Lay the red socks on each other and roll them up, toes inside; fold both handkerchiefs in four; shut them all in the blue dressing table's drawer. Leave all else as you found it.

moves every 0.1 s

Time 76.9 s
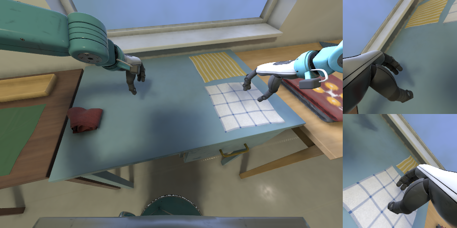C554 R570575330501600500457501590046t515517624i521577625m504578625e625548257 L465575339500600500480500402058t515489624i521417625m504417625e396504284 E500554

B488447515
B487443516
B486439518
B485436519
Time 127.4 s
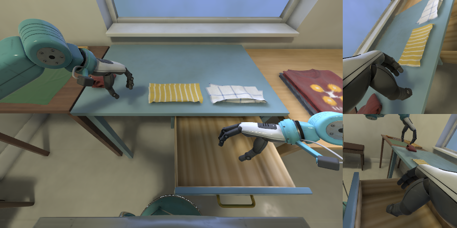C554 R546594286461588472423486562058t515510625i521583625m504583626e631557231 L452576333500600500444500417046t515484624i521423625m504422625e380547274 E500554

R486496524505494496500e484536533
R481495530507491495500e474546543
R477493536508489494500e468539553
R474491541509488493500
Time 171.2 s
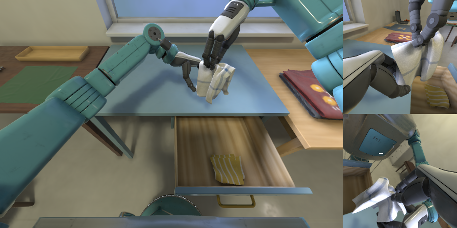C554 R527549332492599493425489435000t516537626i520552626m505550627e582530301 L522574337536571439414500449029t515475624i521432625m504431625e440554300 E500554

Lt500496500i500505500m500504500
Lt500497500i500505500m500504500
Lt500497500i500505500m500504500
Lt500497500i500505500m500504500
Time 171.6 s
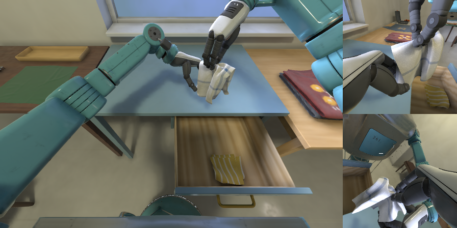C554 R527549332492599493425489435000t516537626i520552626m505550627e582530301 L522574337536571439414500449019t515471624i521438625m504436625e440554300 E500554

Lt500497500i500505500m500504500
Lt500497500i500505500m500504500
Lt500496500i500505500m500504500
Li500505500m500505500
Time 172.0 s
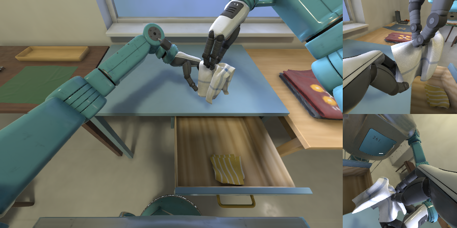C554 R527549332492599493425489435000t516537626i520552626m505550627e582530301 L522574337536571439414500449010t516468624i521443626m504441625e440554300 E500554

Lt499496500i500505500m500505500
Lt499496500i500506500m500505500
Lt500496500i500506499m500505500
Lt500496500i500506499m500505500
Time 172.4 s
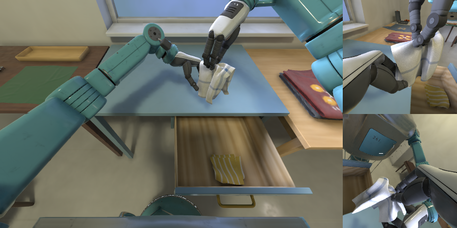C554 R527549332492599493425489435000t516537626i520552626m505550627e582530301 L522574337536571439414500449001t515464624i521449626m504446625e440554300 E500554

Lt500495500m500505500
Lt500494500m500506500
Lt501490497i499507498m500503498
Lt502476491i498515493m500508495
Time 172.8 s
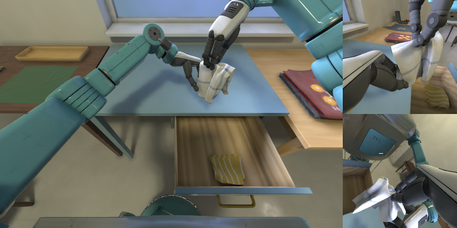C554 R527549332492599493425489435000t516537626i520552626m505550627e582530301 L522574337536571439414500449000t515465626i521450625m504450626e440554300 E500554

Lt504465484i497522489m501511493
Lt504465483i497524488
hold
hold
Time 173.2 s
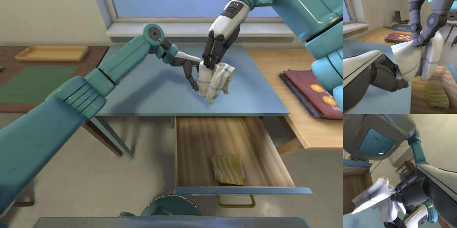C554 R527549332492599493425489435000t516537626i520552626m505550627e582530301 L522574337536571439414500449000t515464625i521451625m504452625e440554300 E500554

Li497523488
hold
hold
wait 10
L499499501
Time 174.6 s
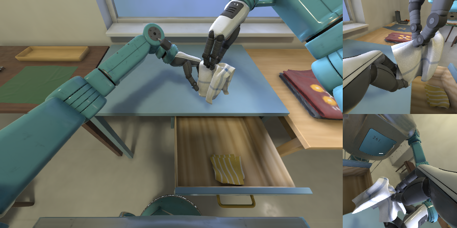C554 R527549332492599493425489435000t516537626i520552626m505550627e582530301 L522574337536571439414500449000t515464625i521450626m504452625e440554300 E500554

L496496503501498500500
L493493506502496501500
L491491507502495502500
L490490508502495502500
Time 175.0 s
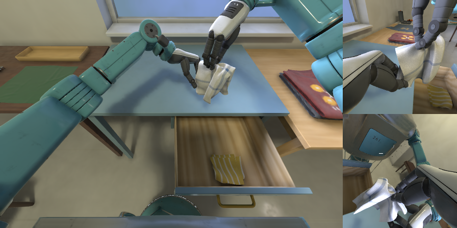C554 R527549332492599493425489435000t516537626i520552626m505550627e582530301 L520572339538573442417500445000t515464625i521450626m504452625e437554300 E500554

L490490508502495502500
L488489509503494502500
L488488510503494502500
L487488511503494502500
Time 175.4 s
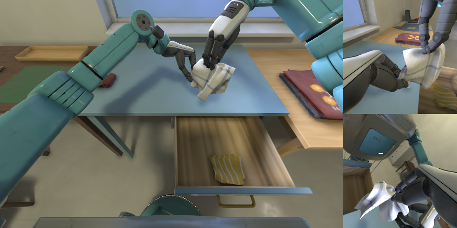C554 R527549332492599493425489435000t516537626i520552626m505550627e582530301 L515568343540576449421500438000t515464625i521450626m504452625e432551301 E500554

L487487511503493502500
L487488510503493502500
L492492506
hold
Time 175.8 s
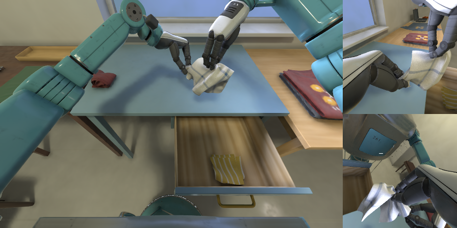C554 R527549332492599493425489435000t516537626i520552626m505550627e582530301 L510563347542579455427500432000t515463625i521450626m504452625e428548301 E500554

hold
hold
hold
hold
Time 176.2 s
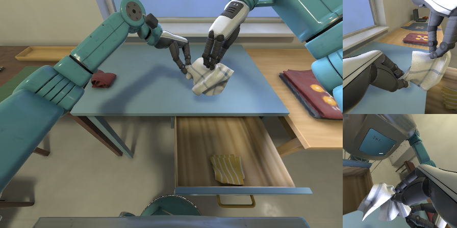C554 R527549332492599493425489435000t516537626i520552626m505550627e582530301 L510563347542579455427500432000t515463625i521450626m504452625e428548301 E500554

hold
hold
hold
hold
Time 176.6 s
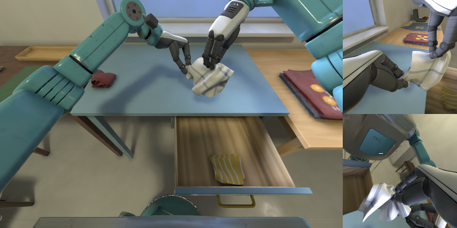C554 R527549332492599493425489435000t516537626i520552626m505550627e582530301 L510563347542579455427500432000t515463625i521450626m504452625e428548301 E500554

hold
hold
hold
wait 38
R505495496500504500500t503535483i499480490m500487492 L499496501502499501500
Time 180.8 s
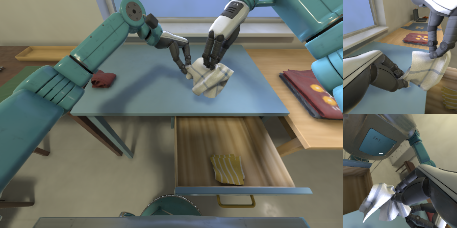C554 R527549332492599493425489435000t516537626i520552626m505550627e582530301 L510563347542579455427500432000t515463625i521450626m504452625e428548301 E500554

R511492492500508500500t501522491i500491495m499497496 L499491501504497502500
R516493494498513499500t499498498i501512501m499512500 L499487501505496503500
R517498498495516498500t499483499i500523501m499520500 L498486502505495503500
R516502502493518498500t499478500i500520500m500523499 L496484504506494504500
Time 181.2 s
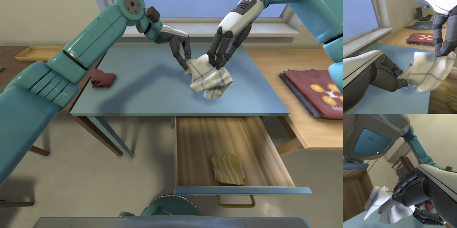C554 R532547330492599491415489449010t516536624i521562626m504560626e590531297 L510559348541583462430502428000t515462625i522449626m504454624e426546301 E500554

R515504504493518498500t499482501m500516499 L497482502506494504500
R515505505493517498500t500493500i500504499m500507499 L498480502507494504500e493482500
R515506506493517498500 L498480502507494504500
R514507506493518498500 L498480503507494505500
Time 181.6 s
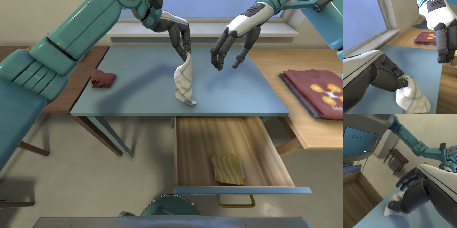C554 R539549332492598483405488473041t515519624i521575626m504575625e596533294 L509551350539588474437505423000t515462625i522449626m504454623e424539301 E500554

R514506506493518499500 L498482502507493505500
R513506506493517499500 L497482503507493505500
R511505506493517499500 L497483503507493505500
R509506506493517499500e512499492 L497484503507493505500
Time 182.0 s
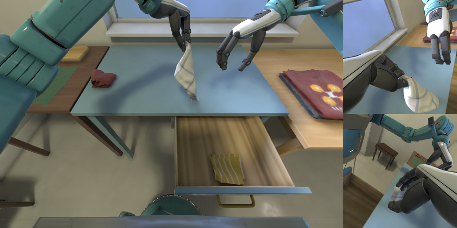C554 R544551334489596475401488499041t515519624i521575626m504575625e601535291 L507544352534593487444509417000t515462625i522449626m504455623e423533301 E500554

R508506507493517500500 L498485502506493505500
R507505508493518501500 L497486503506493506500
R506505508493518501500 L497486503506493506500
R504505508493518502500 L497486503506493505500
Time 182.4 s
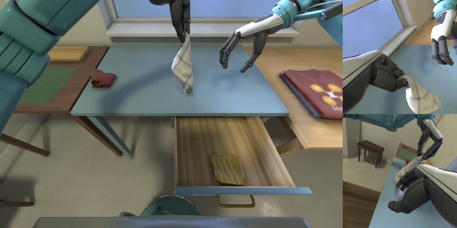C554 R546553337481593469404489526041t515519624i521575626m504575625e606535288 L506538353527596498452512413000t515462625i522449626m504455623e423526301 E500554

R502505509494517502500 L497487503506492505500t504467484
R501506509494517503500 L498488503506492506500
R500506509494518503500 L498487503506493506500
R500505509494518503500 L498487503506493506500
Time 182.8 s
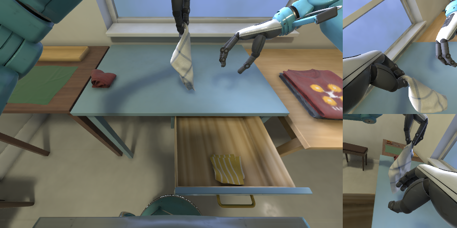C554 R546555341470589467414489550041t515519624i521575626m504575625e609538285 L505533355519598509461516410000t515462625i522449626m504455623e425521300 E500554

R499505510494517503500 L497487503506493506500
R498505510494517503500 L497488503506493506500
R499505509494518503500 L498488503506492505500
R499505509494518504500 L498488503506492505500
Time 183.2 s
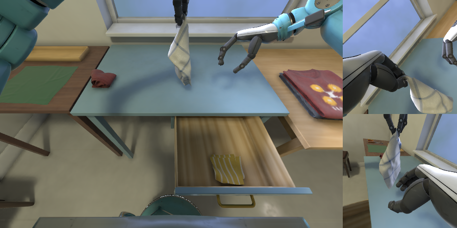C554 R545557345458585468430492571041t515519624i521575626m504575625e612539282 L503528356510598519469521407000t515462625i522449626m504455623e428515299 E500554

R498505509494518504500e507499493 L497487503507493506500
R498505509494517503500 L497488504506493506500
R498504509494517503500 L497487504506492506500
R499505509494518503500 L498488503506492506500e509485495
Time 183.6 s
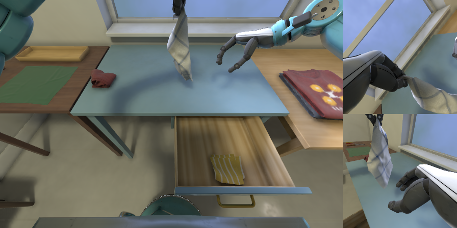C554 R544559349446580473450496587041t515519624i521575626m504575625e615539279 L501522358499596528477527406000t515462625i522449626m504455623e432510298 E500554

R498505508494517503500 L498489503506493505500
R499503505496510503500 L498492502504496503500
hold
R500500500500501500500
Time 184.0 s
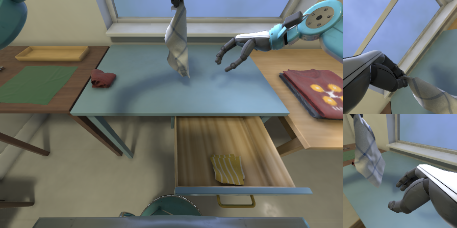C554 R543560351439576477464500593041t515519624i521575626m504575625e616539278 L500519359492594533482531407000t514462625i522449626m504455623e435506297 E500554

hold
R500500500
hold
hold
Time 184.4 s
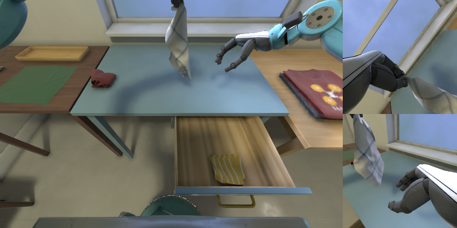C554 R543560351440576477465500594041t515519624i521575626m504575625e616539278 L500519359492594533481531407000t515462625i522449626m504455623e435506297 E500554

hold
hold
hold
hold
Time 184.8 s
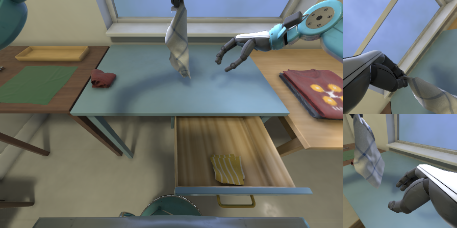C554 R543560351440576477465500594041t515519624i521575626m504575625e616539278 L500519359492594533481531407000t515462625i522449626m504455623e435506297 E500554

hold
hold
hold
hold
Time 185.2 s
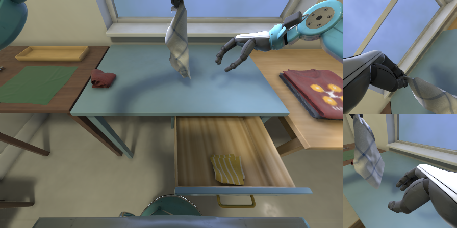C554 R543560351440576477465500594041t515519624i521575626m504575625e616539278 L500519359492594533481531407000t515462625i522449626m504455623e435506297 E500554

hold
hold
hold
hold
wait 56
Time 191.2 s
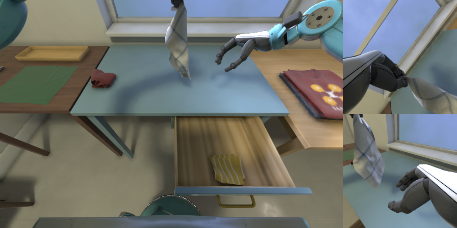C554 R543560351440576477465500594041t515519624i521575626m504575625e616539278 L500519359492594533481531407000t515462625i522449626m504455623e435506297 E500554

hold
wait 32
R496499502500498501500t500497500i500503500m500503500 L499500499500506500500
R492498505499497501500t500491500i500509500m500509500 L499500498500512500500
R490497507499496501500t500488500i500512500m500512500 L497500499500515500500
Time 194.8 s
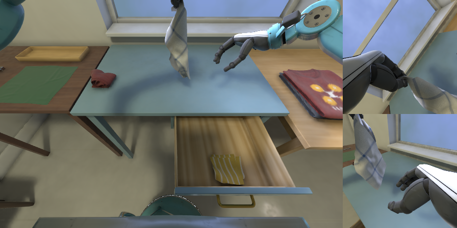C554 R542560352440576476463500593047t515516624i521578626m504578625e614539279 L500519359495594533474531409000t515462625i522449626m504455623e432507297 E500554

R490496507499496502500t500490500 L498500499500515500500
R491496507499496502500 L498500498500515500500
R491497507499496501500 L498500498500516499500
R490496507499496502500 L497500498500516499500
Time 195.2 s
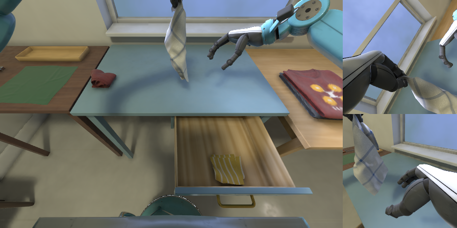C554 R538558355439574471457501590065t515507624i521587626m504587625e609539284 L500519358502594534454531417000t515462625i522449626m504455623e425511298 E500554

R490497507499496502500 L498500498500515500500
R490497507499496502500 L499500498500515500500
R490496507499495502500 L498500499499515500500
R489496508499495502500 L497500499499516500500
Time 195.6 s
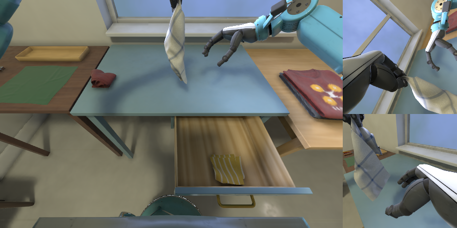C554 R534557357439572466451501587066t515506624i521587626m504587625e603540289 L499519357510594532437531429000t515462625i522449626m504455623e421515298 E500554

R489496508499496501500 L498500499500516500500e494504500
R489496508499496501500 L499500498500515500500
R489496508499495502500 L498500498500515500500
R489497508499495502500 L498501499500515499500
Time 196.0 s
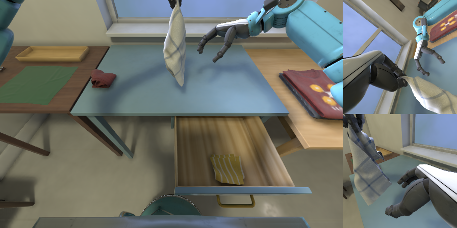C554 R529555361440570460446501584066t515506624i521587626m504587625e596539295 L499519357516594529423531444000t515461624i522449626m504455623e419517298 E500554

R489497508499496502500 L498500499500515499500
R488496508499496502500 L498501499499515500500
R488496508499495502500 L498500498500516500500
R488496508499495502500 L498500499500516500500
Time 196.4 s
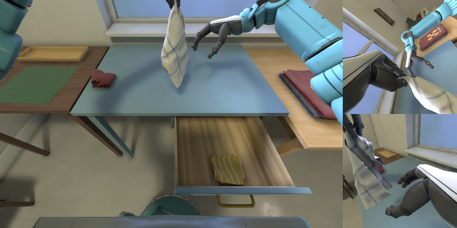C554 R524554364441567455440501580066t515506624i521587626m504587625e586537299 L498519356523594525413531463000t515461624i522450626m504455623e419520299 E500554

R488496508499495502500 L499500499500515500500
R489496508499495502500 L499500499500513501500
R490496508499496501500 L499500498500512501500
R492497504500497501500 L499500499500510500500
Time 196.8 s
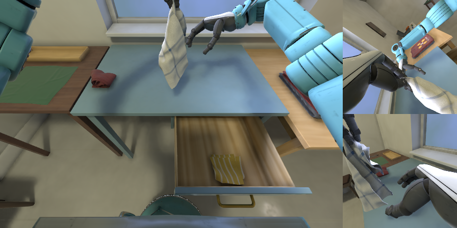C554 R520552367442565450435500576066t515506624i521587626m504587625e569532304 L498519355527594520407531481000t514461624i522449626m504455623e423521300 E500554

R495499501e473489503
hold
hold
R500500500
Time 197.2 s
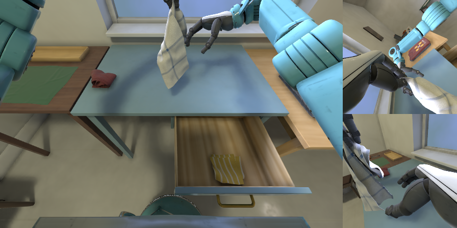C554 R518552367443564449434500575066t515506624i521587626m504587625e563529304 L498519355528594519406531485000t514461624i522449626m504455623e424521300 E500554

hold
hold
hold
hold
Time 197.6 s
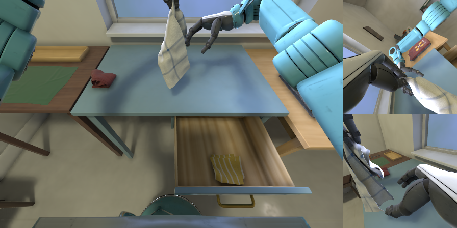C554 R518552367443565449434500575066t515506624i521587626m504587625e563529304 L498519355528594519406531485000t514461624i522449626m504455623e424521300 E500554

hold
hold
hold
hold
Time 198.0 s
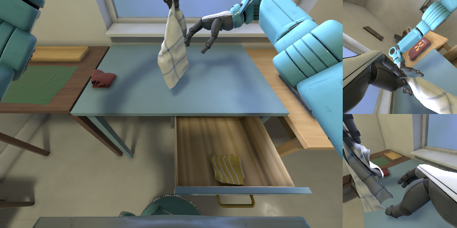C554 R518552367443565449434500575066t515506624i521587626m504587625e563529304 L498519355528594519406531485000t514461624i522449626m504455623e424521300 E500554

hold
hold
hold
hold
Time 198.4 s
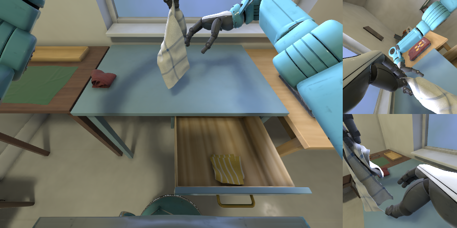C554 R518552367443565449434500575066t515506624i521587626m504587625e563529304 L498519355528594519406531485000t514461624i522449626m504455623e424521300 E500554

hold
hold
hold
hold
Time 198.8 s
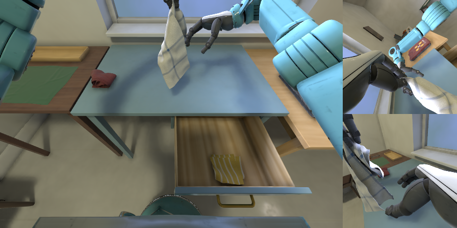C554 R518552367443565449434500575066t515506624i521587626m504587625e563529304 L498519355528594519406531485000t514461624i522449626m504455623e424521300 E500554

hold
hold
hold
hold
R496504498e519510500
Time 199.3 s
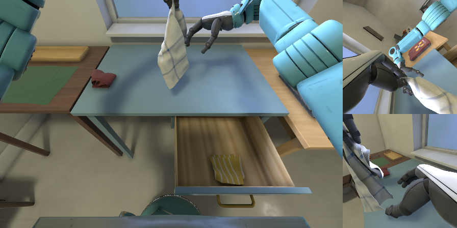C554 R518552367443565449434500575066t515506624i521587626m504587625e563529304 L498519355528594519406531485000t514461624i522449626m504455623e424521300 E500554

R492509495e532519498
R491514491499499500500e530521496
R489513491e521517495
R488513490
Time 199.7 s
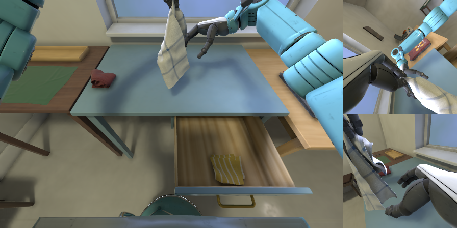C554 R515556364443565449433500574066t515506624i521587626m504587625e574536303 L498519355528594519406531485000t514461624i522449626m504455623e424521300 E500554

R489512490
R490513490
R489512491
R490511491
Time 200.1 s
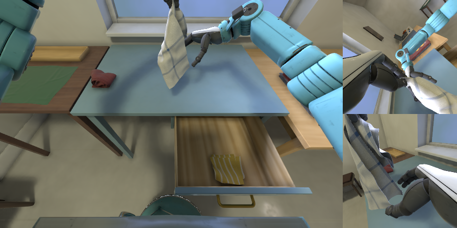C554 R510561360443564449433500574066t515506624i521587626m504587625e579541301 L498519355528594519406531485000t514461624i522449626m504455623e424521300 E500554

R491510492
R492510493
R493508494
hold
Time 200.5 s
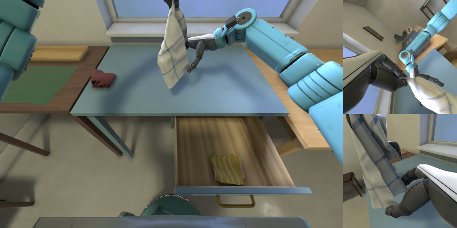C554 R507565357443564449433500574066t515506624i521587626m504587625e581545300 L498519355528594519406531485000t514461624i522449626m504455623e424521300 E500554

hold
R500500500
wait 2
Rt500502500i500499500m500498500
Rt500506500i500496500m500495500
hold
